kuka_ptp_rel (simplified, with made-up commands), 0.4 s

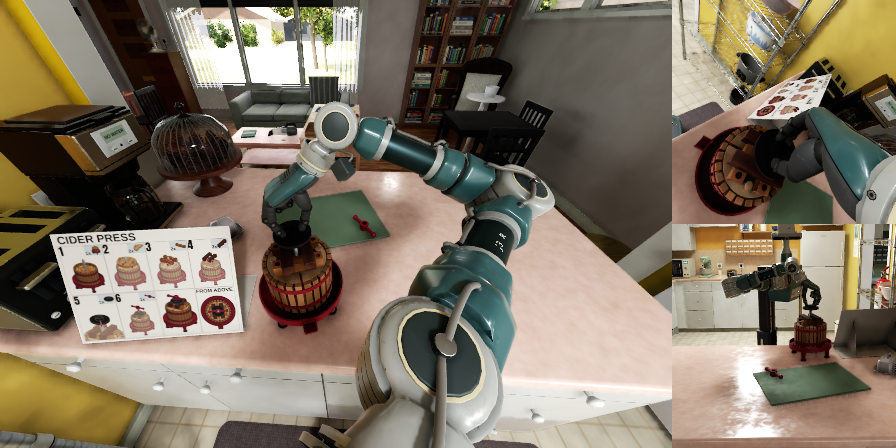R joints 95 105 -73 123 116 -75 -25, 346 -336 272, 1 -1 -100, 71 70 0, 25, tips 15 25 124, 24 65 126, 7 66 125, -10 43 56, -22 42 51. Torso joints 770. Base. Head -61 41. Camera 92 -79 592, 37 -65 -66, -87 -49 0

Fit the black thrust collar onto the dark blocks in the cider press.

PTP_REL {A1 -1.50, A2 1.38, A3 -2.41, A4 1.07, A5 -1.01, A6 3.22, A7 -1.75}
GRIP(10.4)
